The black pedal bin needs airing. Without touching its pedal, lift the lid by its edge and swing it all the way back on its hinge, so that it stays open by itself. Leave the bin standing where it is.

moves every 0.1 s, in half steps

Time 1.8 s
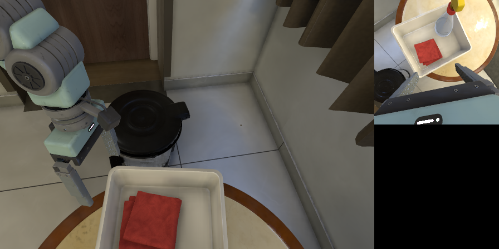C556 R469631304514597478475482405110e406569331

hold
R497502500497494498500
R497506500493484492500
R492510501491476488500
R492512501488470486500e443552519
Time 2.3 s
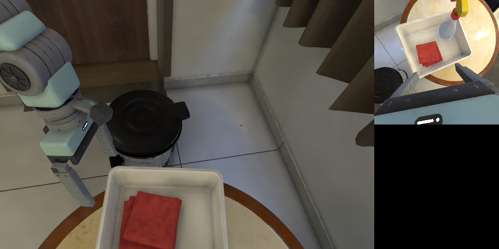C556 R467633304522595476487479403110e400570334

R489514504487468485500e437566512
R493510502485468483500
R492512504487468485500
R491512505487468485500
R490514503485468483500e431544492
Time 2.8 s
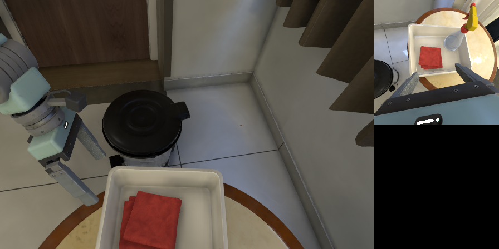C556 R465636305543587475512467406110e382581337

R492512504485468483500e432550483
R491512505487468485500
R491512505487468485500
R490514507487468485500
R490512507487468485500
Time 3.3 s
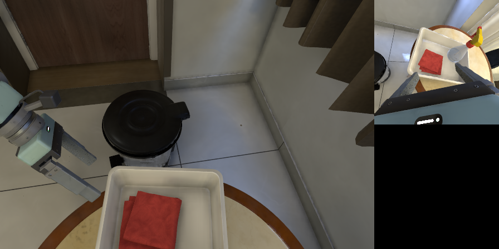C556 R462639307561577481533453418110e365590332

R490510507488468483500
R488512506488468483500
R488512506488468483500e444530467
R490512507487468485500
R490512507487468485500
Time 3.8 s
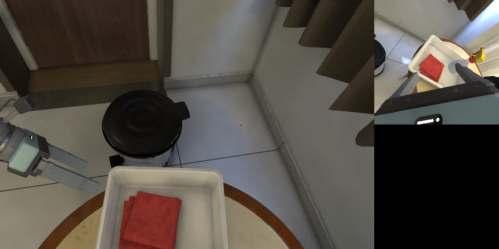C556 R460642308574567491546440435110e350598324

R491510508487468485500
R491508508488472486500
R492508507493478490500
R495504504495486494500
hold
